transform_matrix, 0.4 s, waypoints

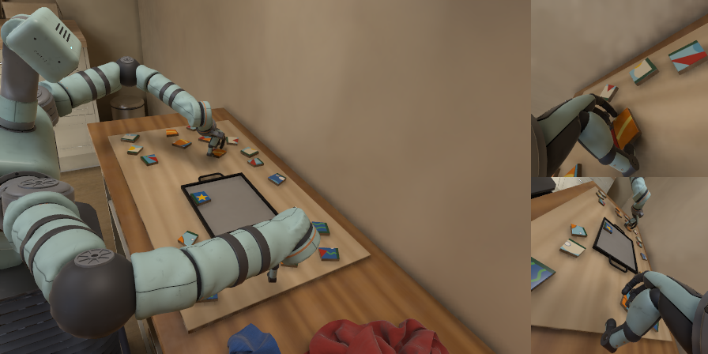R 501 -401 75, 0 0 -100, 45 89 0, 30, tips 12 10 91, 13 69 92, 6 36 62. L 629 174 18, 0 0 -100, -78 -63 1, 34, tips 13 -8 92, 13 -71 93, 5 -37 62. Base. Camera 194 -817 627, 46 70 -54, 86 -49 10
right matrix: -0.892 0.452 -0.003 0.501 0.452 0.892 -0.003 -0.401 0.001 -0.004 -1.000 0.075; gripper: 0.030; thumb: 0.012 0.010 0.091; index: 0.013 0.069 0.092; middle: 0.006 0.036 0.062
left matrix: 0.625 -0.781 -0.004 0.629 -0.781 -0.625 -0.005 0.174 0.001 0.006 -1.000 0.018; gripper: 0.034; thumb: 0.013 -0.008 0.092; index: 0.013 -0.071 0.093; middle: 0.005 -0.037 0.062
base: 0.000 0.000 0.000

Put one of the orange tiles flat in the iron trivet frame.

right matrix: -0.892 0.452 -0.003 0.501 0.452 0.892 -0.004 -0.401 0.001 -0.005 -1.000 0.075; gripper: 0.031; index: 0.013 0.068 0.092; middle: 0.006 0.037 0.061
left matrix: 0.624 -0.781 -0.005 0.629 -0.781 -0.624 -0.006 0.173 0.002 0.008 -1.000 0.012; gripper: 0.026; thumb: 0.013 -0.013 0.090; index: 0.013 -0.066 0.091
